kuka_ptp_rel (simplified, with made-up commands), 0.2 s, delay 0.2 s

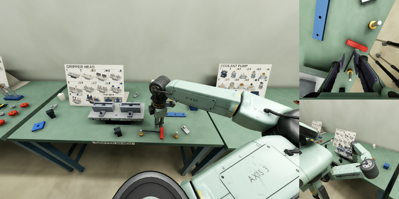R joints 74 110 -82 130 -70 84 128, 579 -33 71, 0 0 -100, -95 -32 0, 26. Torso joints 620. Base. Head 1 41. Camera 240 2 538, 76 2 -65, 2 -100 0

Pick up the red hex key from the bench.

PTP_REL {A1 0.29, A2 0.53, A3 -0.80, A4 1.50, A5 -0.18, A6 -1.47, A7 8.47}
